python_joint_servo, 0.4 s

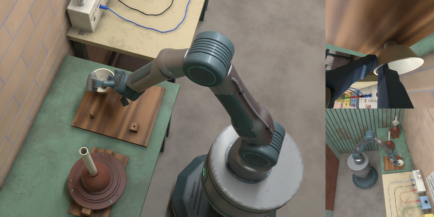R joints 8 28 120 84 -23 -26, 599 -180 808, 45 -45 -77, 88 37 30, 9. Torso joints 35. Camera 270 490 2063, 8 -43 -90, -97 -24 3
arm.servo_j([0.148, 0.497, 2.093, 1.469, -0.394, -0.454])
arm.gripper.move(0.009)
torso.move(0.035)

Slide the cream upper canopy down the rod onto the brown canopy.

arm.servo_j([0.153, 0.370, 2.084, 1.767, -0.365, -0.829])
arm.gripper.move(0.000)
